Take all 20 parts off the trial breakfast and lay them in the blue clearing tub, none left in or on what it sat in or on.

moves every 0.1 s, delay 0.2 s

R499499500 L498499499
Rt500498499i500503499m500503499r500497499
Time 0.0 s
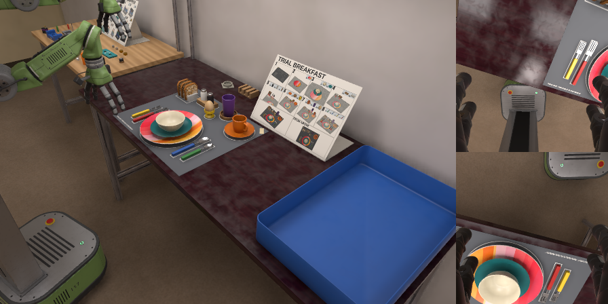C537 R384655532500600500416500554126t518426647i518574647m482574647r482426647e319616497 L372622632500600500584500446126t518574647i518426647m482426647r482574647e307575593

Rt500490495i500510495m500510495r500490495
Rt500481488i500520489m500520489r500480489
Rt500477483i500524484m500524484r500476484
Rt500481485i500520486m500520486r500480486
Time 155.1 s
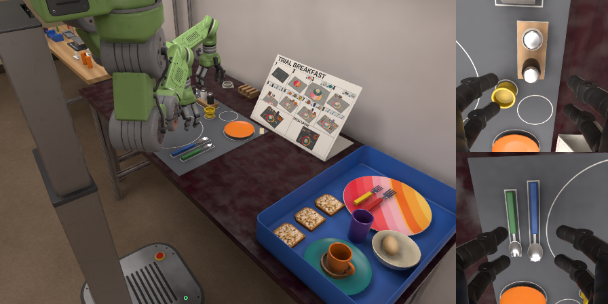C537 R457674530500600500437500577047t518469647i518532646m482532646r482468646e451619453 L477676615500600500576500565069t518543647i518458646m482457647r482544647e429618554

R500523498t500501500i500499500m500499500r500501500 L499525498t500489500i500505500m500511500r500489500
R500523499t500500501i500500501m500501500r500500501 L499516499t500489500i500505500m500505500r500495500
R499524499t500505499i500493499m500494499r500506499 L499508499t500495500i500503500m500504500r500496500
R499523499t500501500i500498500m500499500r500501500 Lt500498499m500503499r500497499
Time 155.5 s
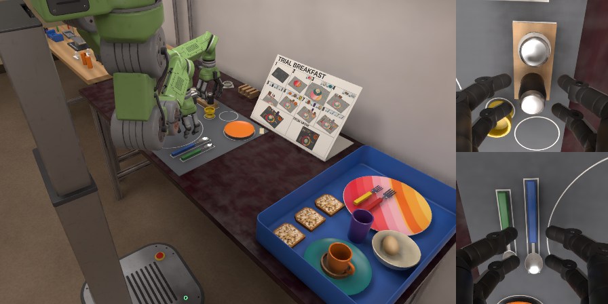C537 R457684531500600500436500577030t518477646i518523646m482523646r482477646e451623454 L476691616500600500576500565047t518533647i518471646m482470647r482530647e429622555

R499522499t500503499i500497499m500498500r500503499 Lt500495498i500509498m500510498r500490498
R500522498t500506499i500493498m500494499r500507498 Lt500498500i500501500m500502500r500498500
R500519498t500501500i500499500m500499500r500501500 L500499498t500495499i500505499m500505499r500495499
R500514499t500503499i500494499m500494499r500506499 Lt500502501i500497501m500495501r500504501
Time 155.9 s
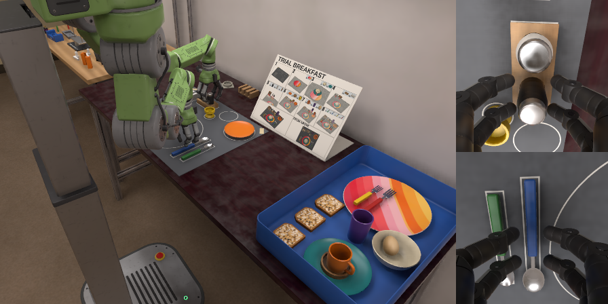C537 R457695531500600500436500577025t518479646i518520646m482521646r482479646e451626454 L476693616500600500576500565036t518526646i518474646m482476646r482525646e429622555

R500508498t500496501i500504501m500503501r500496501 Lm500496501
Rr500497501
Ri500505501
Rt500497501i500503501m500503501
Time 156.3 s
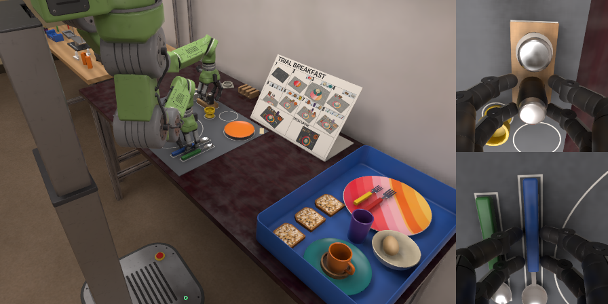C537 R457702531500600500436500577017t518483645i518516645m482517645r482484645e451628454 L476693616500600500576500565033t518525646i518476646m482476646r482524646e429622555

Rt500501501i500499501m500499501r500501501 Lt500497500i500502500m500503500r500498500
Rt500504501i500497501m500497501r500503501 Lt500492500i500508500m500509500r500492500
Ri500496500m500496500r500504500 Lt500488500i500511500m500512500r500488500
Rt500506500i500495500m500495500r500505500 Lt500488500i500511500m500512500r500488500
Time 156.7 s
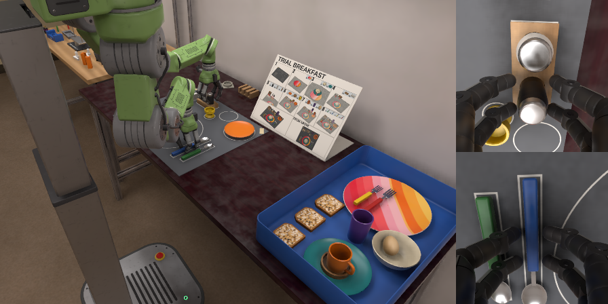C537 R457701531500600500436500577023t518481647i518519646m482519646r482481646e451628454 L476693616500600500576500565033t518525647i518475646m482475647r482525646e429622555

Rt500506500i500495500m500495500r500505500 Lt500497499i500503499m500504499r500496499
R499502499t500506499i500495500m500495500r500505500 Lt500494498i500509497m500510496r500491497
Rt500506500i500495500m500495500r500505500 Lt500491496i500514494m500515493r500486494
Rt500503499i500497499m500496499r500503499 Lt500492497i500511496m500512495r500489496
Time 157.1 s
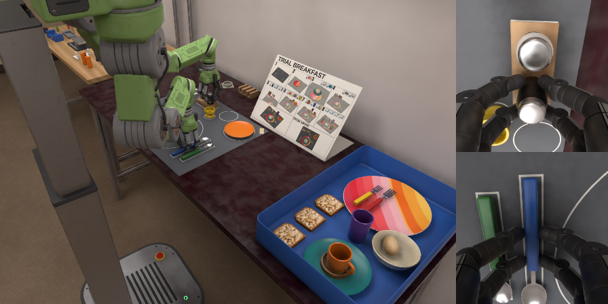C537 R457701531500600500436500577012t518486647i518515647m482515647r482486647e451628454 L476693616500600500576500565013t518514646i518485646m482486647r482514646e429622555

Rt500507497i500491496m500491496r500510496 Li500508498m500509497r500492497
Rt500511495i500484493m500484493r500516493
R499500498t500513494i500483492m500483492r500517492 L500497499m500508497
R499492498t500512495m500484493 L500489499i500508497
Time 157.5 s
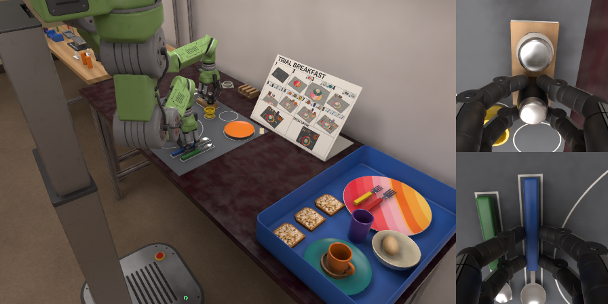C537 R457701531500600500436500577010t518487647i518513647m482513647r482487647e451628454 L476693616500600500576500565007t519512645i518488645m482489645r482511645e429622555

R499480499 L500478499
R500465499 L499466498
R500455499 L500456497t499493497i500509496m500510496r500491496
R501450498 L501451492t499492497i500511495m500512495r500489495
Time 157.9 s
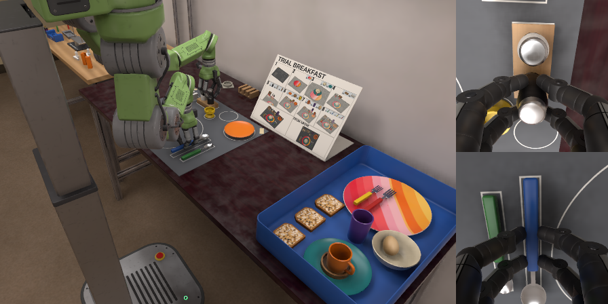C537 R457696531500600500436500577009t518488647i518513646m482513646r482488646e451627454 L476687616500600500576500565007t519512645i518488645m482489645r482511645e428622554

R504450498 L504453486t499491496i500512494m500513494r500487494
R517457497499499500500 L508468472t500491496r500488495
R533468495 L513484457i500512495
R544482493500499500500 L515494450m500512495
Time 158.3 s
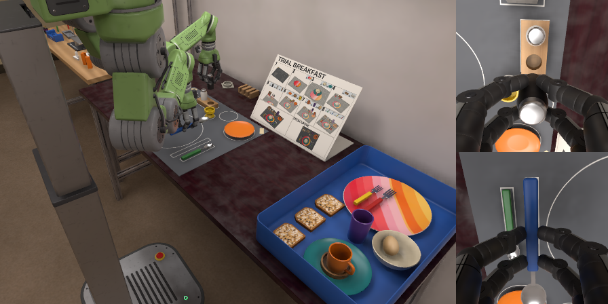C537 R459674531500600501436499577009t518488647i518513646m482513646r482488646e451620453 L477667612501600501576498565006t519512645i518489645m482490645r482511645e428617553

R550494491500499500500 L515498449
R552499491 L515499448499500501500
R551499491500499499500e517503507 L515500448
R551499492500498499500e518504508 L515500449e501503488
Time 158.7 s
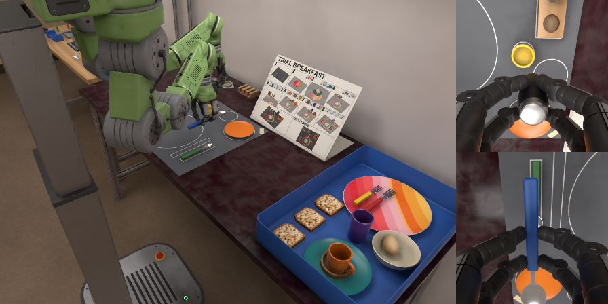C537 R479668528499600501435499576009t518488647i518513646m482513646r482488646e456616454 L484665591501600501576499565005t519511645i518490645m482490645r482511645e428621541

R551500492 L515500449e500502479
R551499492500499499500e511499505 L515500448e500503479
R551499491500499499500 L514500448
R552499491500499499500 L514499449
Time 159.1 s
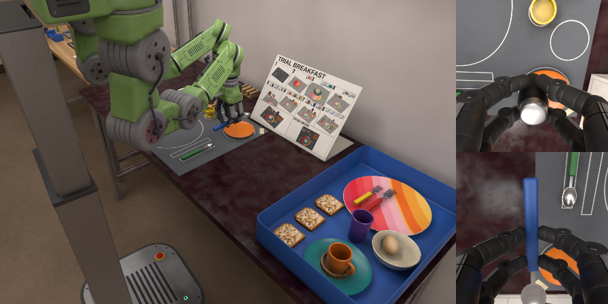C537 R502668524499600500433499575009t518488647i518513646m482513646r482488646e464617457 L490665569500600501576499565005t519511645i518490645m482490645r482511645e427623531

R552499492500499499500 L515500449
R551499492500499499500 L515500450
R551499493500499499500 L514500451
R548499493500498498500 L513499453e507496486
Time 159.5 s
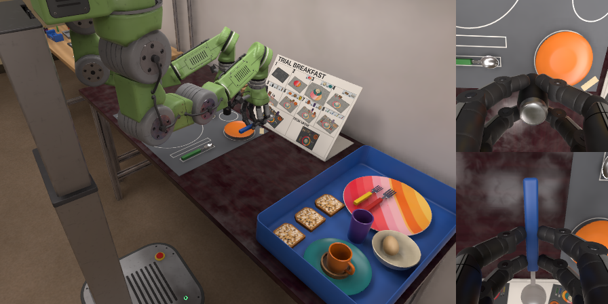C537 R525668521499600500432499573009t518488647i518513646m482513646r482488646e475615461 L497665546500600501576499565005t519511645i518490645m482490645r482511645e427625522

R543499493e527496508 L512499457499500500500e504494493
R532499495 L508499467
R521499497501500499500 L505499479
R509498499 L502499490
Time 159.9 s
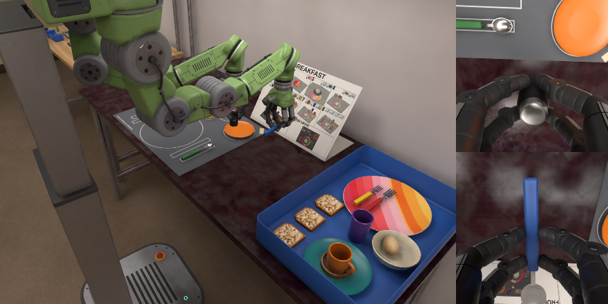C537 R545669518499600499431500572009t518488647i518513646m482513646r482488646e488612465 L503665527499600500576500565005t519511645i518490645m482490645r482511645e430624515

hold
hold
R498499500500500499500
R499499500
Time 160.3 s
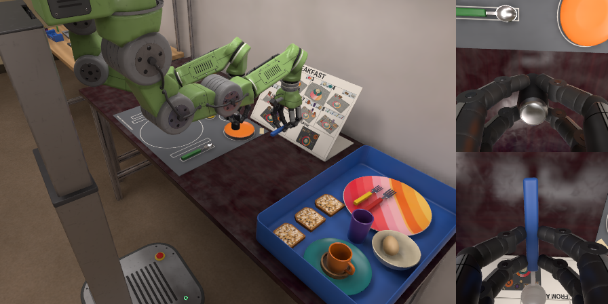C537 R549668517499600500431500572009t518488647i518513646m482513646r482488646e492611466 L505665523500600500576500565005t519511645i518490645m482490645r482511645e431624514

hold
L499499500
L499499501
hold
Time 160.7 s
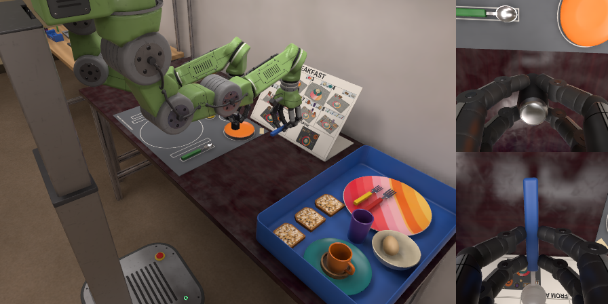C537 R549668518500600500431500572009t518488647i518513646m482513646r482488646e492611466 L504665523500600500576500565005t519511645i518490645m482490645r482511645e431624514

hold
hold
B501498500
B502492499
L499500499 B505483498
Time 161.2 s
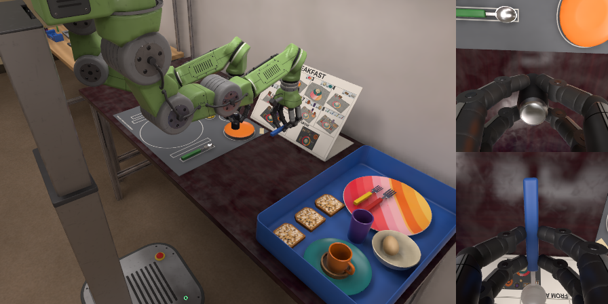C537 R549668518500600500431500572009t518488647i518513646m482513646r482488646e492611466 L504665523500600500576500565005t519511645i518490645m482490645r482511645e431624514

B508474496
B510466495
B512459494
B514452494
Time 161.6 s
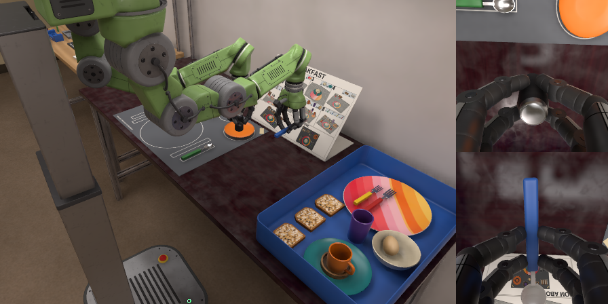C537 R554668513501600500431501572009t518488647i518513646m482513646r482488646e497611461 L509665519500600500576500565005t519511645i518490645m482490645r482511645e437624509

B516447493
B517444492
B517442492
B517440492
